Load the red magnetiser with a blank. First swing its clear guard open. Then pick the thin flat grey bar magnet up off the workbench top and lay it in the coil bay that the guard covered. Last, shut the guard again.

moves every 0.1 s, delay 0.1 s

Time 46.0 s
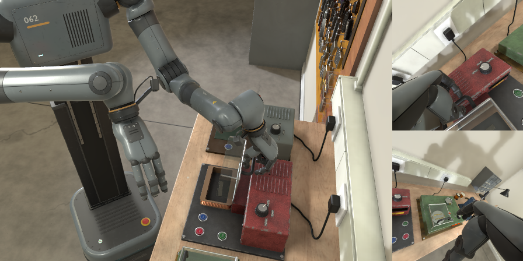C545 R473663380500600499547499412096t517487622i529606623m506607625r482607621e371609393 L540709419470595507407469520004t517469623i525440624m506456573r487460566e478678490

hold
Lt500499501i500501501
L499500501t500494500i500505500
Lt500494500i500506500
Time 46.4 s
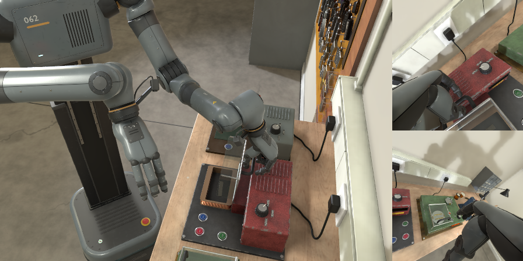C545 R473663380500600499547499412096t517487622i529606623m506607625r482607621e371609393 L540709419470595507407469520008t517471624i525437625m506456575r487460567e478678490

L498501501499500499500t500494500i500506500
L498501501t500495500i500506500
L498501501500500500500t500494500i500506500
L499501501t500496500i500506500
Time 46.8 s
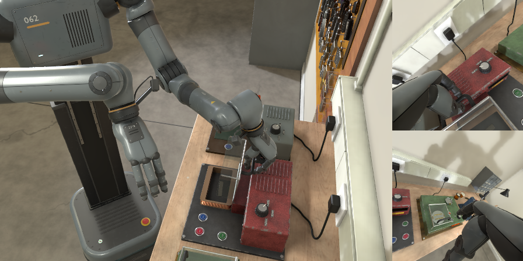C545 R473663380500600499547499412096t517487622i529606623m506607625r482607621e371609393 L540709419471595506407470521000t517465624i524443625m506456575r487460567e477679491

Lt500496498i499506497m500500499r500500499
L499501501t500494497i499508496m500500497r500500497
L496499501i500506497
L492497502m500500497r500500497
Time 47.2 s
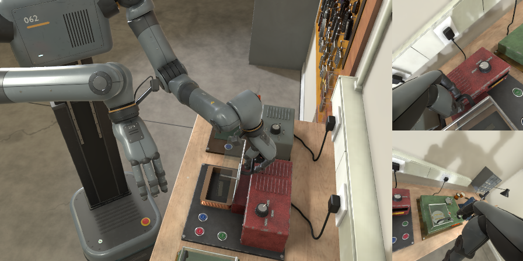C545 R473663380500600499547499412096t517487622i529606623m506607625r482607621e371609393 L539710419470595506407470520000t517463623i524446625m506456573r487460566e477679491

L487495504t501495499m500500497r500500497
L481495505m500500497r500500497
L477496506e490509510
L474498507500500500500m500500497r500499498e493509516
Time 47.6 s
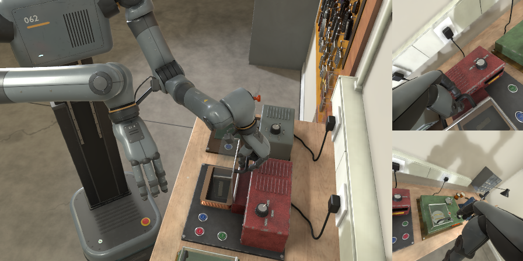C545 R473663380500600500547499412096t517487622i529606623m506607625r482607621e371609393 L532708421471595506407470520000t517462623i524446625m506456569r487460561e473683494

L472502507500500499500e494508519
L472504507e495508521
L473507507499500499500e496507522
L475510506499500497500e492507520
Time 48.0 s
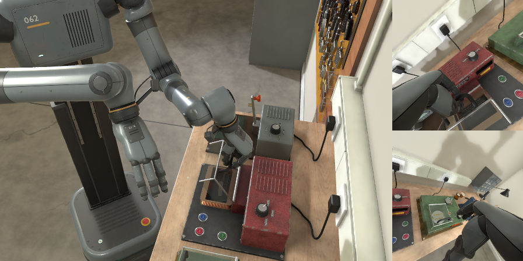C545 R473663380500600500547499412096t517487622i529606624m506607625r482607621e371609393 L522709423472596506406471520000t517462623i524446625m506456567r487459560e471686500

L478512506499500495500
L480513505499500493500
L482514504498500490500
L485513504497500488500
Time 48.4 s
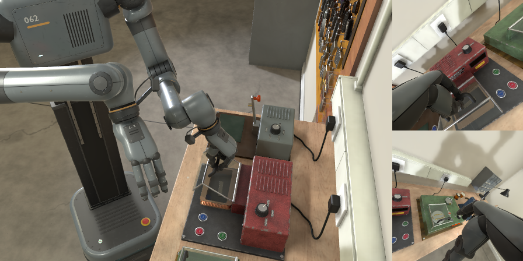C545 R473663380500600500547499412096t517487622i529606623m506607625r482607621e371609393 L513715425480598504404479520000t517461623i524447625m506456567r487459560e466689509

L488513504496500486500
L489512503496500485500
L490512503497501486500
L492511502497501487500
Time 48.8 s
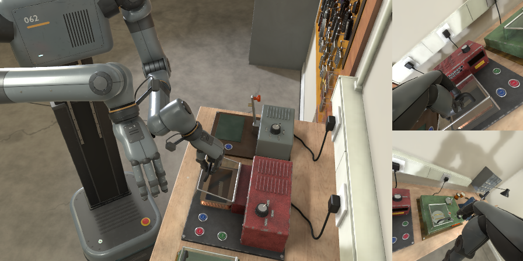C545 R473663380500600499547499412096t517487622i529606623m506607625r482607621e371609393 L507722426503600499402503521000t517461623i524446625m506456567r487459560e460691520

L494509502497500489500t499497499i499506498r500499499
L496506502498500492500e493502506
L497504501499500495500e493501503
L497503501499500497500
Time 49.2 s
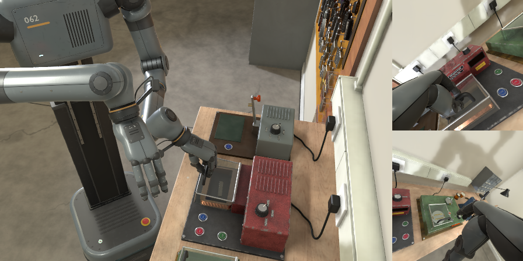C545 R473663380500600499547499412096t517487622i529606623m506607625r482607621e371609393 L506725426518598496404518521000t517461623i524447625m506456567r487458559e458691523

L498502501499500498500
L499501501
L499501501500500499500
L499501501
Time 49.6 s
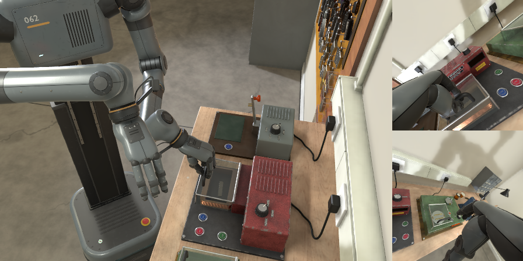C545 R473663380500600499547499412096t517487622i529606623m506607625r482607621e371609393 L505726427520598495405521521000t517461623i524446625m506456567r487458559e457691524

L499501501
L499501501
hold
L499501501
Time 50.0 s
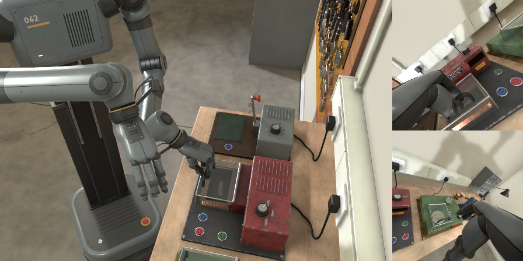C545 R473663380500600499547499412096t517487622i529606623m506607625r482607621e371609393 L505727427521598495405522521000t517461623i524446625m506456567r487458559e457691524

hold
hold
L499501501
hold
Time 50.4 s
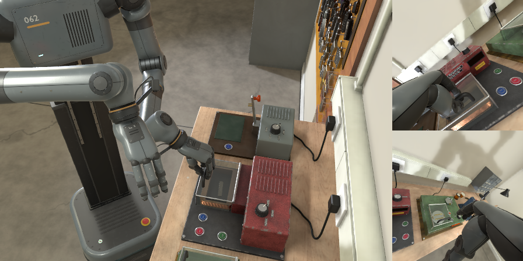C545 R473663380500600499547499412096t517487622i529606623m506607625r482607621e371609393 L505727427521598495405522521000t517461623i524446625m506456567r487458559e457691524

L499501501t500497499
L499502501
hold
hold
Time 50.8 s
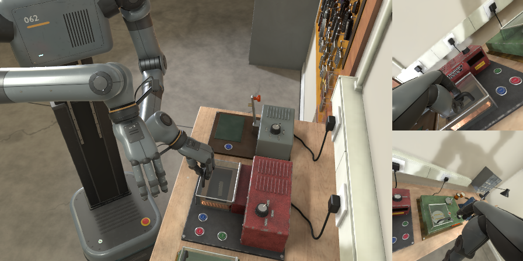C545 R473663380500600499547499412096t517487622i529606623m506607625r482607621e371609393 L505728427521598495405522521000t517460623i524445625m506456567r487458559e457691524

hold
Lt500499500i500503499
Lt500501500i500501500
L500500500i500499500
L500499500t500502500i500499500
L500498500t500503500i500498499
L500496500t500503500i500497500
L500493500t500509501i501490500m500500503r500501503
L500489501t500515501i501485500m500500505r500501505
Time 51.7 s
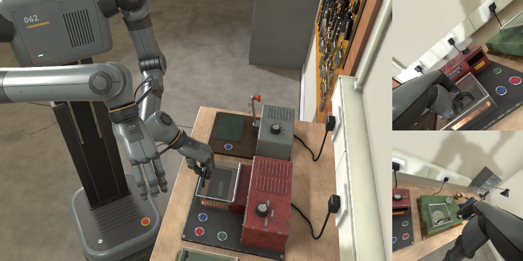C545 R473663380500600499547499412096t517487622i529606623m506607625r482607621e371609393 L505727427521598495405522521000t516463623i524442625m506456567r487458559e457691524

L500481501t500519501i501484500m500500506r500501505
L500473502501500501500t500519500i501484500m500500505r500501504
L498465505501500503500t500518500i501484500r500501503
L496462508501500505500e501500496
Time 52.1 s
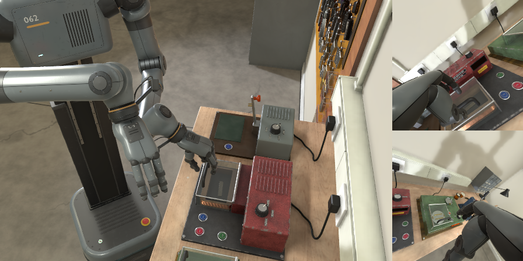C545 R473663380500600499547499412096t517487622i529606624m506607625r482607621e371609393 L505717427520598495404520521029t517485624i526422625m506456574r487460565e457691523

L496465511502500505500m500500501e502500496
L497472511502500505500e501501495
L498480507501500504500e503500496
L499487504501500502500e507499498
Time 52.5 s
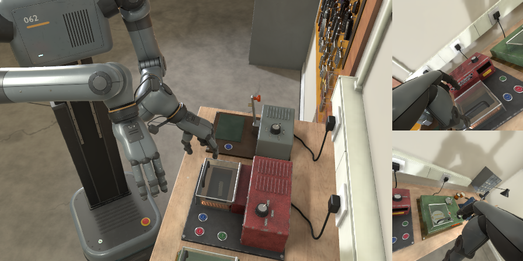C545 R473663380500600499547499412096t517487622i529606623m506607625r482607621e371609393 L503703432512599497403513521043t516494624i527414625m506456575r487460566e458691521

L499494502e506499500
L499499500500500501500
L500500500
hold
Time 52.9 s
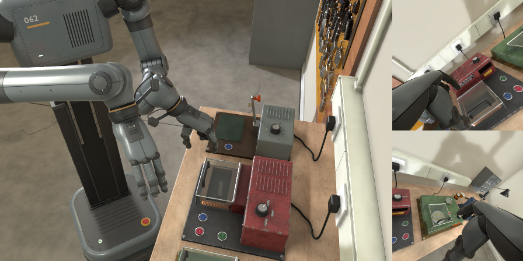C545 R473663380500600499547499412096t517487622i529606623m506607625r482607621e371609393 L502701432511599497403511522043t516494624i527414625m506456575r487460566e459691521

hold
hold
hold
hold
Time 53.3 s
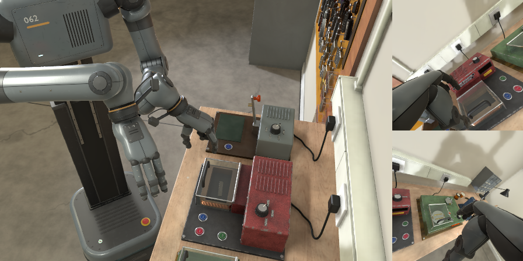C545 R473663380501600499547499412096t517487622i529606623m506607625r482607621e371609393 L502701432510599497403511521043t516494624i527414625m506456575r487460566e459691521

hold
hold
hold
hold
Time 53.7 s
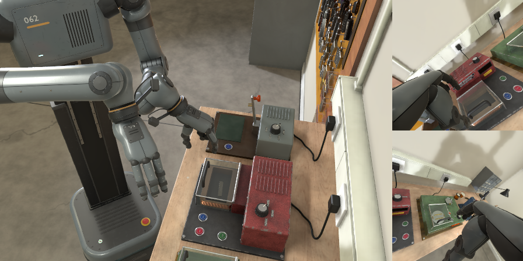C545 R473663380500600499547499412096t517487622i529606623m506607625r482607621e371609393 L502701432510599497403511521043t516494624i527414625m506456575r487460566e459691521

done
